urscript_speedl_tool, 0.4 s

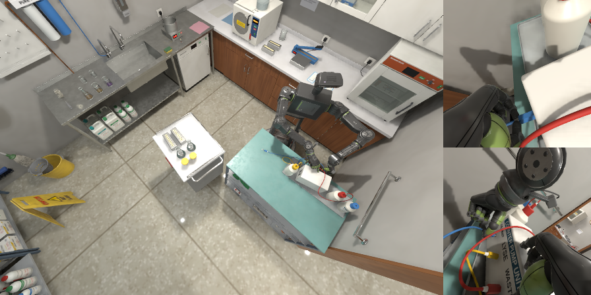R 791 1395 434, 6 94 -33, 55 -30 -78, 72, tips 15 -12 123, 15 107 123, 6 43 74, -10 40 66, -21 39 60. L 917 1463 402, -36 93 -1, -88 -34 34, 0, tips 16 -37 106, 19 -53 108, 7 -45 63, -10 -43 56, -22 -41 51. Base. Camera 1513, 0 91 40, 100 -1 0

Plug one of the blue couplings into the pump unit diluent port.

speedl(in_tool([-0.001, 0.001, 0.000, 0.01, -0.01, 0.00]), a=5) # right
rq_move(103) # right
set_thumb([0.000, 0.000, 0.000]) # right
set_index([0.001, -0.003, 0.003]) # right
set_middle([0.000, 0.000, 0.000]) # right
set_ring([0.000, 0.000, 0.000]) # right
set_little([0.000, 0.000, 0.000]) # right
speedl(in_tool([0.024, 0.004, 0.006, 0.00, 0.00, 0.00]), a=5) # left
rq_move(255) # left
set_thumb([0.000, 0.000, 0.000]) # left
set_index([0.000, 0.000, 0.000]) # left
set_middle([0.000, 0.000, 0.000]) # left
set_ring([0.000, 0.000, 0.000]) # left
set_little([0.000, 0.000, 0.000]) # left
set_base([0.000, 0.000, 0.000])
